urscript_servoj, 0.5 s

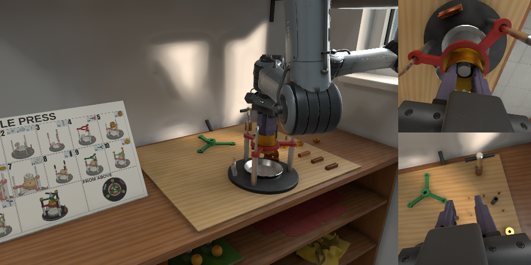R joints 17 29 -76 116 68 -68 10, 433 -99 243, 71 0 -71, 0 -100 0, 34. L joints -19 7 -27 118 -22 -98 -40, 258 79 159, 0 0 -100, -100 0 0, 27. Torso joints 655. Base. Camera -401 715 505, 80 -48 -36, -51 -86 -1
servoj([0.2953, 0.5110, -1.3180, 2.0264, 1.1869, -1.1859, 0.1818]) # right
rq_move(164) # right
servoj([-0.3322, 0.1159, -0.4780, 2.0540, -0.3838, -1.7151, -0.7060]) # left
rq_move(181) # left
set_torso([0.655])
set_base([0.000, 0.000, 0.0000])

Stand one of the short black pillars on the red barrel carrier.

servoj([0.2722, 0.5290, -1.2876, 2.0289, 1.1077, -1.1732, 0.2276]) # right
servoj([-0.5473, 0.1945, -0.4420, 2.3816, -0.3533, -1.8033, -0.6761]) # left
set_base([0.000, 0.000, -0.0002])
